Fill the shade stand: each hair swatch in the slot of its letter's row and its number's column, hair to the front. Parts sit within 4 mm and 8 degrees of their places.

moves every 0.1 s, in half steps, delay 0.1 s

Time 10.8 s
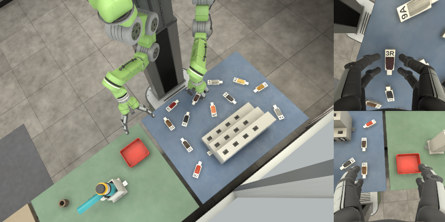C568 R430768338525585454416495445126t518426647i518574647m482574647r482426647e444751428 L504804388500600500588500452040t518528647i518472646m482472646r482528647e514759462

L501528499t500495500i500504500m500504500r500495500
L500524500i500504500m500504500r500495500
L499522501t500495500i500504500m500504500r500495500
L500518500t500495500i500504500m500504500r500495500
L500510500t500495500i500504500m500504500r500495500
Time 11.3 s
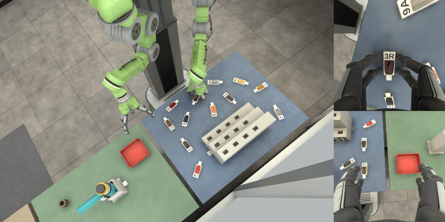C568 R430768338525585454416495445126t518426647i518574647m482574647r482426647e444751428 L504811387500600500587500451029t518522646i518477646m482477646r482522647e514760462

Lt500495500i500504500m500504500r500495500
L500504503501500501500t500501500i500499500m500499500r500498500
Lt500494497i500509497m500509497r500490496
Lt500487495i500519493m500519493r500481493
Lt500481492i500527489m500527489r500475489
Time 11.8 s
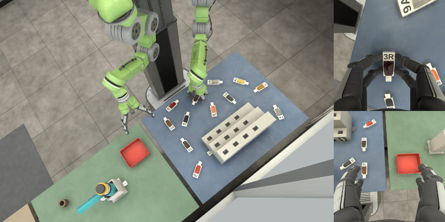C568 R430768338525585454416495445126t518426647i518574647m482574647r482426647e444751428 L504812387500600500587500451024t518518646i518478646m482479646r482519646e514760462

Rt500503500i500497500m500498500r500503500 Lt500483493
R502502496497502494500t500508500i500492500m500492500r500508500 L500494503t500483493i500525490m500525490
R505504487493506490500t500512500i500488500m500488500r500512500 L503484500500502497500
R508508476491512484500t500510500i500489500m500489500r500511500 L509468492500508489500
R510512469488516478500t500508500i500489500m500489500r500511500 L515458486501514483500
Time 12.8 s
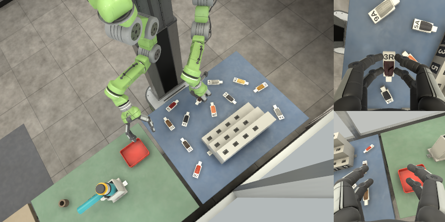C568 R436774321539564433409515461081t518448647i518545647m482545647r482455647e444755429 L512799380527596499570480432022t518518646i518480646m482480646r482518646e512755454

R522526441478516471500t500508500i500489500m500489500r500511500 L537478466501526469500
R522526444478514471500t500509500i500488500m500488500r500512500 L538478465500526470500
R522526447478514471500t500509500i500494500m500490500r500506500 L540476466500524470500
R522526450477514472500t500509500i500494500m500494500r500506500 L540474466501524469500
R523524454476516471500t500512500m500496500 L540472466501526469500
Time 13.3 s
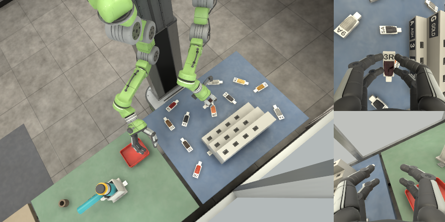C568 R442780305543539419411533469054t518462647i518532647m482530647r482468647e442759428 L523793370551586491545464418022t518518646i518480646m482480646r482518646e510753449

R523524457476516471500t500502500i500494499m500494499r500506499 L538472468500526470500
R526524460478518471500t500508498i500485496m500486496r500515496 L538472468500526470500
R527522464481520474500t500504500i500499500m500501500r500501500 L537472469500526470500
R528518469484524474500t500508499i500494499m500495499r500506499 L537472469500526470500
R529516473488528475500t500501500i500507501m500507501r500493501 L538474470500524470500
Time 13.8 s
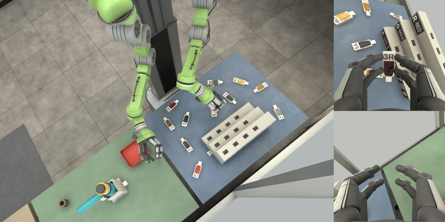C568 R448785294534513407417550476035t518473646i518523646m482524646r482477646e437762427 L533785360568570477513457411022t518518646i518480646m482480646r482518646e510754449

R531514477495530477500t500499500i500505501m500505501r500495501 L536474472501524469500
R530514480506530480500 L536476472500526467500
R529510481513530482500 L536476472498526469500
R526504484518530481500 L536478472500526470500
R525502488522528482500 L538476470500526470500
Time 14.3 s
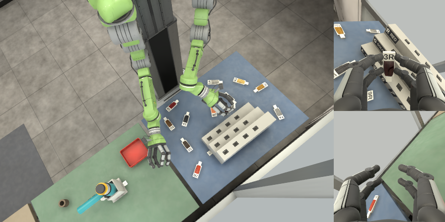C568 R455788287510514401424565502040t518472646i518528647m482528647r482472647e431764422 L543778351578549461481459411022t518518646i518480646m482480646r482518646e511755451

R522502491526524484500 L538476470501526469500
R517500492526522484500 L539476472501526469500
R514498492528522483500 L541476470500526470500
R513496493529520481500 L542476469500526470500
R509492495530518483500 L542474466500526470500
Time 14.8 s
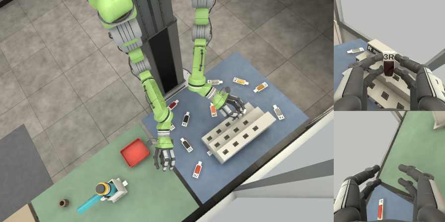C568 R459789285494537407438572533040t518472646i518528647m482528647r482472647e432761413 L554771342577529443451470418022t518518646i518480646m482480646r482518646e513757455

R504492499530516483500 L544474465501526469500
R501490501530516483500 L544478468501526469500
R497488503530516483500 L542482469500526470500
R494488505529512484500 L536488472500526470500
R493490507523510487500 L532494476500524470500
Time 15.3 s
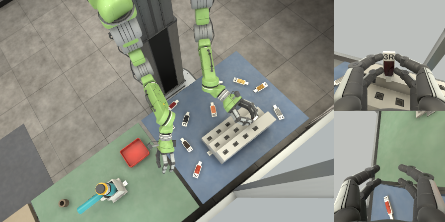C568 R459788285491562422455567559040t518472646i518528647m482528647r482472647e436758405 L565766332567509426427488433022t518518646i518480646m482480646r482518646e515759455

R494492505514506492500 L526498484501522475500
L517502489501518480500
L509504495500510489500
L503506500
hold
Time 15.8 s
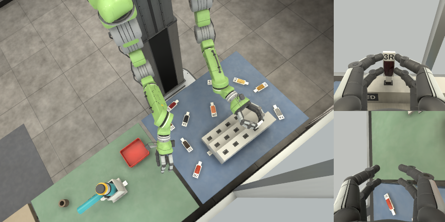C568 R458787286491567426459565564040t518472646i518528647m482528647r482472647e436758403 L568767329558501418418500442022t518518646i518480646m482480646r482518646e517760455

hold
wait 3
R500496503 L501498504
L500496506
hold
hold
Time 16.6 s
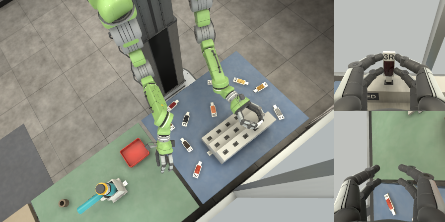C568 R458787286491567426459565564040t518472646i518528647m482528647r482472647e436758403 L569766329558501418418500442022t518518646i518480646m482480646r482518646e516760456

R500500503
L500500500
R500498503 L499502499499500499500
L499504499500500497500
L499506501
L499510501
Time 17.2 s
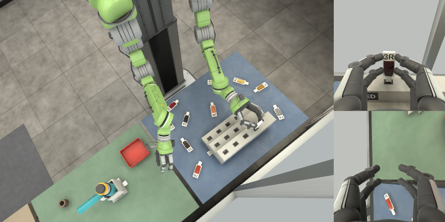C568 R458787286491567426459565564040t518472646i518528647m482528647r482472647e436758403 L568767329558500419419501442022t518518646i518480646m482480646r482518646e517761455

L500514503
L500514503
L500510503
L499508501
hold
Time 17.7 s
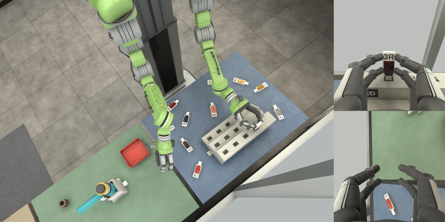C568 R458787286491567426459565564040t518472646i518528647m482528647r482472647e436758403 L568771329558500419419501442022t518518646i518480646m482480646r482518646e517761455

hold
L500498503
hold
R501500504 L500500503t500487495i500519493m500519493r500482493
R505500514507504502500 L500506503t500496498i500507498m500507498r500494498
R512502527518508505500 L500510503t500501500i500499500m500499500r500501500
R518502538527508508500 L500510503t500501500i500499500m500499500r500501500
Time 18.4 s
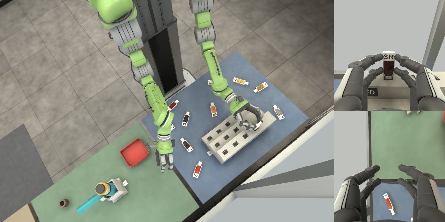C568 R459788288489570429460562567040t518472646i518528647m482528647r482472647e437757402 L568772329558500419419501442023t518519646i518479646m482479646r482519646e517762455

R525502548532504511500 L500508503t500501500i500498500m500498500r500501500
R529504561533500513500 Lt500502500i500498500m500498500r500502500
R531504572535498514500 L500500503t500506500i500495500m500495500r500506500
R529504582535492517500 L495494507499500499500t500507500i500494500m500494500r500507500
R524502587536488516500 L490490515i500496500m500496500
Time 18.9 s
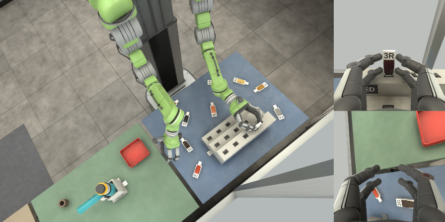C568 R466789303479585451455536582040t518472646i518528647m482528647r482472647e440753398 L568773329558500419419501442033t518524646i518474646m482475646r482524646e516762455

R516504594538488511500 L482492525499490493500t500503500
R507504599537488507500 L478492529500478489500
R497504603537490501500 L476492530503470486500
R489504606536492494500 L480490532509468489500
R484504610532494490500 L490488531517468495500
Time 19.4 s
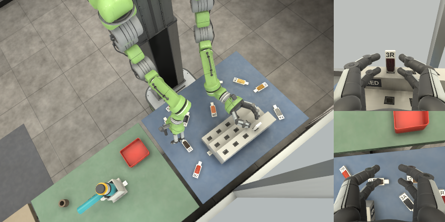C568 R468791329477595477445507583040t518472646i518528647m482528647r482472647e437748405 L564772336570496429429508430040t518528646i518472646m482472646r482528646e515762456

R483506611527496488500 L502488531523470504500
R484512613523496487500 L514484533525476512500
R487520610519494485500 L521480535528484518500
R492532606515490484500 L530476538530488521500
R498542598512488483500 L534474540529492522500
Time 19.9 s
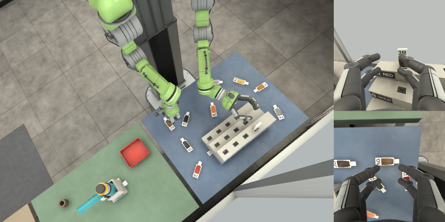C568 R465794358490599496441497580040t518472646i518528647m482528647r482472647e423747422 L567768345583516446444520420040t518528646i518472646m482472646r482528646e515759456

R501544581508488485500 L538474541530494524500
R505540561503488489500e455516536 L541474541532496522500
R504530534502492493500e472518520 L542476540532500522500
R502518511e491514508 L544478538530504521500
R500508500e500506503 L545480537529510520500
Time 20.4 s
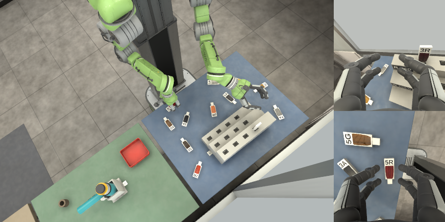C568 R466804374500600500433500574040t518472646i518528647m482528647r482472647e414751430 L577763355577546457440530425040t518528646i518472646m482472646r482528646e516754455

Re501504501 L544486536526516519500
L542488537520522519500
L537490534516522518500
L523492522510514510500
hold
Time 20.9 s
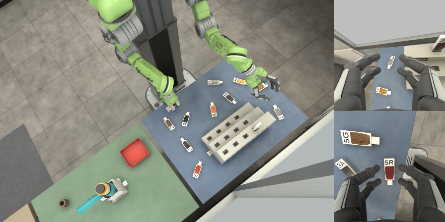C568 R466805374500600500433500575040t518472646i518528647m482528647r482472647e414751430 L588760364561566456424532443040t518528646i518472646m482472646r482528646e519749455

hold
hold
hold
hold
L500500500
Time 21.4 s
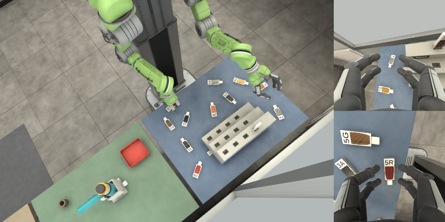C568 R466805374500600500433500574040t518472646i518528647m482528647r482472647e414751430 L588760364560567456424532443040t518528646i518472646m482472646r482528646e519749455

hold
hold
hold
R497512500
R494522500t500502500i500497500m500497500r500503500
R494526500499500499500t500505500i500495500m500495500r500505500
